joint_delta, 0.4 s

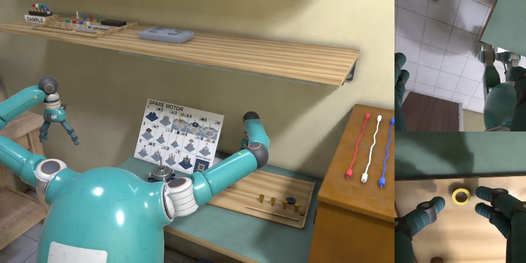R joints 111 74 -80 63 -82 91 -66, 618 -417 890, -1 -3 -100, -16 -99 4, 37, tips 0 -28 145, 12 27 147, -12 27 147. L joints 127 109 -56 122 -51 115 -37, 320 341 1095, 0 0 -100, 0 -100 0, 126, tips 0 75 145, 12 -74 147, -12 -74 147. Torso joints 376. Camera -834 -500 1815, 86 20 -46, 22 -98 0

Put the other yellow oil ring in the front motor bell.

R488497499501499488501499t500500500i500500500m500500500
